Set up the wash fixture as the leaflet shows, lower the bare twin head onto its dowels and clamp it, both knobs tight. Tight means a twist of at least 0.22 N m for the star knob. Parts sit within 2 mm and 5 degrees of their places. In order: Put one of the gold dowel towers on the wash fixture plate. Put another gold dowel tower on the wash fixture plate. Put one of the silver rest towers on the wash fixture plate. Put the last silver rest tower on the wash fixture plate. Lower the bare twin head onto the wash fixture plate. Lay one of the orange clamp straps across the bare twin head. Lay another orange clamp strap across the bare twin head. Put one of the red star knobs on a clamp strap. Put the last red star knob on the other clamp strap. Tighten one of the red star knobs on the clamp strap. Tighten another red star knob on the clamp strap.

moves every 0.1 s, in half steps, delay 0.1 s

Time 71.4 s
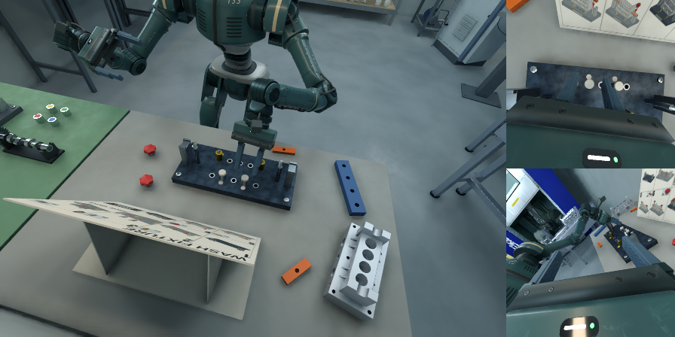C551 R416591414593507464465543417110e378634491 L499635351482584449406501535042e561620424

R500470500e500470500 L500470500e497472500
R500454500e498456499 L500454500e500458500
R500444500e498450496 L500444500e500452497
R500446500e498452496 L500446500e500452497
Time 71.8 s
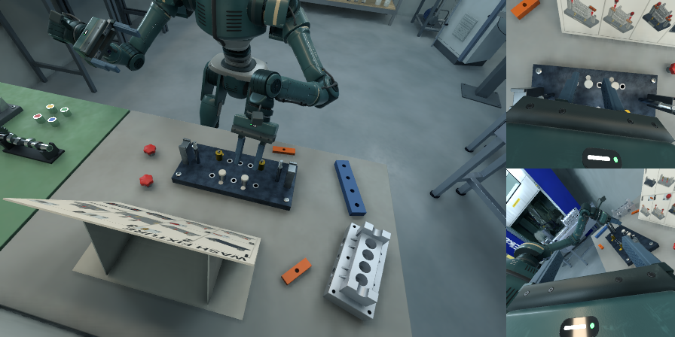C551 R416584414593507464465543417110e378629491 L499628351482584449406501535042e561615423

R500456500e500456500 L500454500e500456500
R500460500e502458501 L500460500e500458500
R500456500e500456500 L500456500e500458500
R500458500e500458500 L500458500e500458500
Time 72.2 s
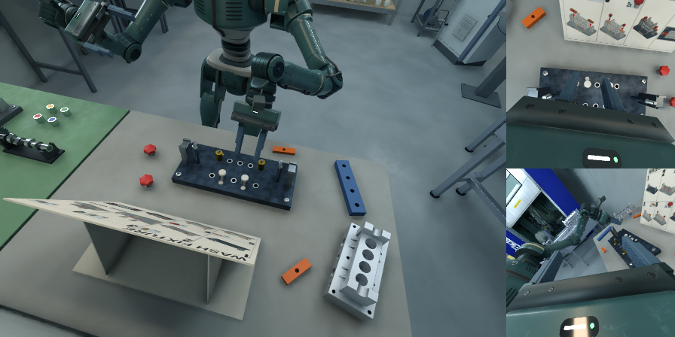C551 R416574414593508464465543417110e377619490 L499618351482584449406501535042e561606423

R500460500e499458502 L500460500e500458500
R500470500e504464505 L500470500e502462504
R500484500e504476505 L500484500e502476504
hold
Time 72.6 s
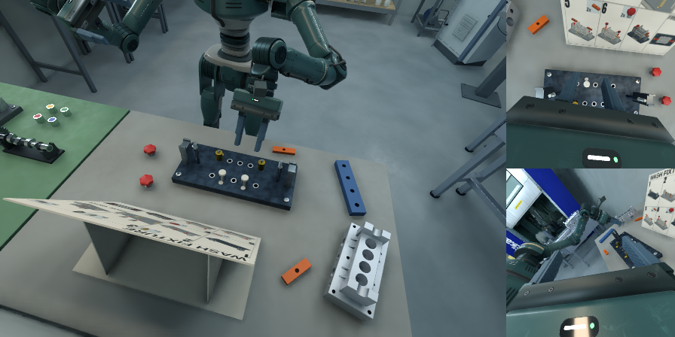C551 R416566414593508464465543417110e378610490 L499611351482584449406501535042e561597423

hold
hold
hold
hold
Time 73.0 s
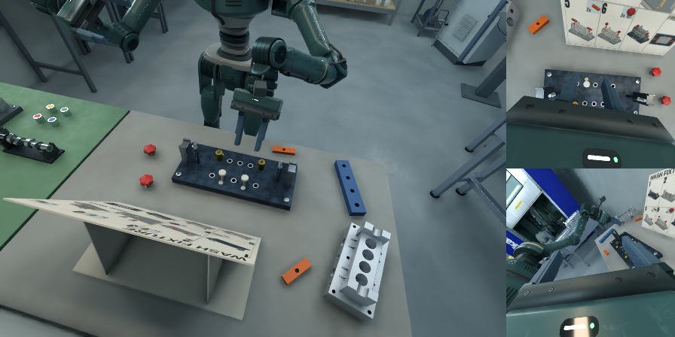C551 R416567414593507464465543417110e378609491 L499611351482584449406501535042e561596424

B501502501
B503506502
B506511503
B509516505
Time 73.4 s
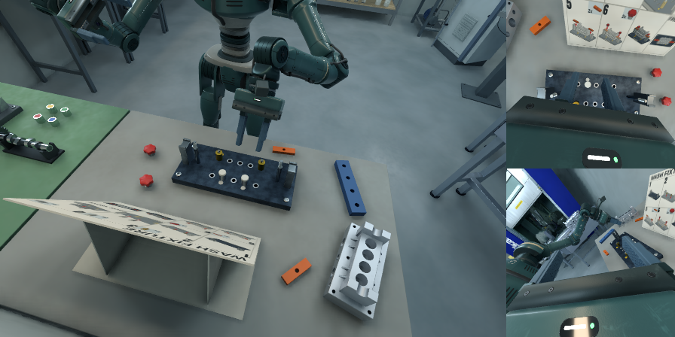C551 R417566413593507465465543417110e379609490 L500610350482584449406501535042e562596423

B512520507
B514524508
B516528509
B517532510
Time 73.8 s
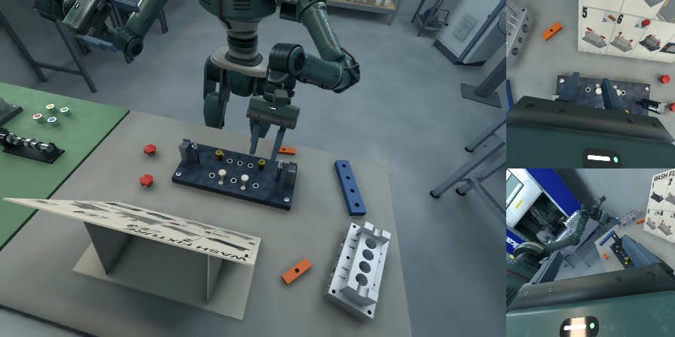C551 R426566404594507467467543416110e385609481 L510611343483584448406501533042e569596417

B519535511
B520537512
B521538513
B522539513
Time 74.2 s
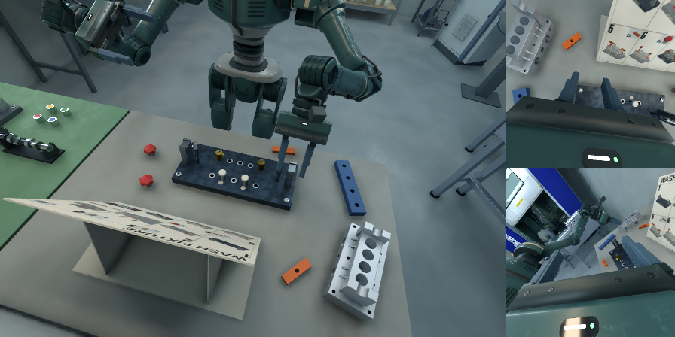C551 R440566389595507470470543415110e396609465 L527611331484584448405501530042e583596408

B522539512
B522539512
B521538512
B520536512
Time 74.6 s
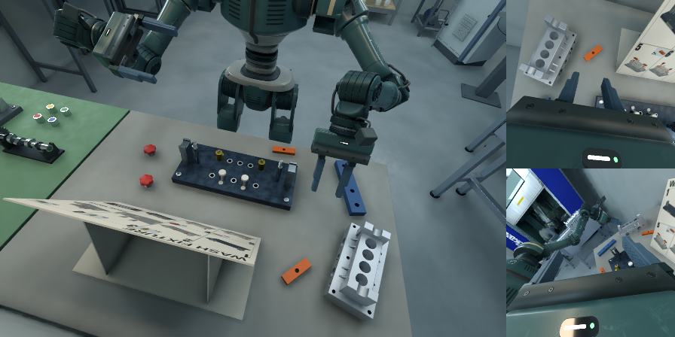C551 R457566373596507473473543414110e410609448 L545611318486584447404501526042e598596397

B518534511
B517531510
B515527509
B513523508
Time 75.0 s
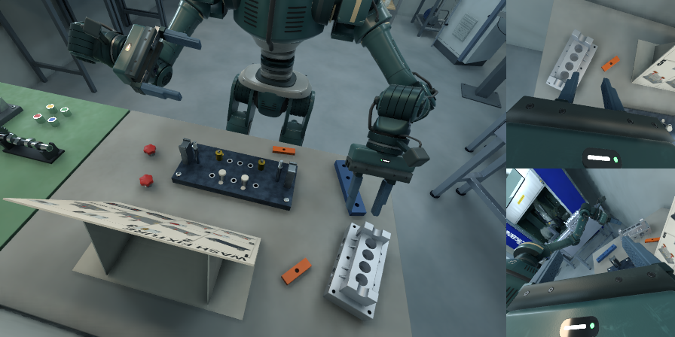C551 R470566361597508476475543413110e422609433 L560611309488584447403501524042e612596388

B510519506
B508514504
B505509503
B503504502
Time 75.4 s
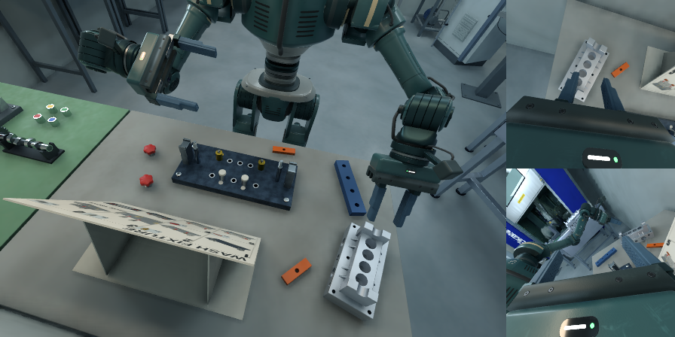C551 R479566353597508478477543413110e430609424 L570611303489584447402501522042e621596383

hold
hold
hold
hold
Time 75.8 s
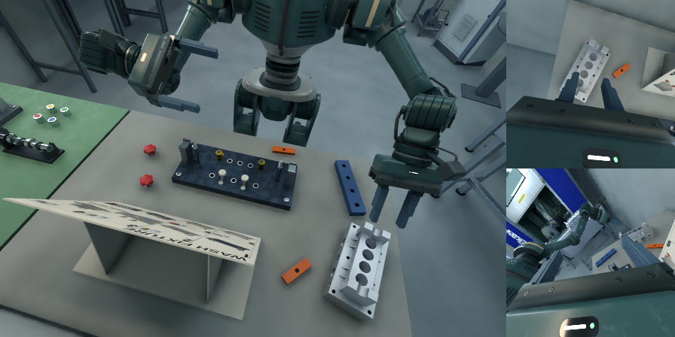C551 R479566353597507478477543413110e431609423 L570611302489584447402501522042e622596383

L505520494503510500536
L508542489507520497500
L513564482512530497500
L514574478512534497500
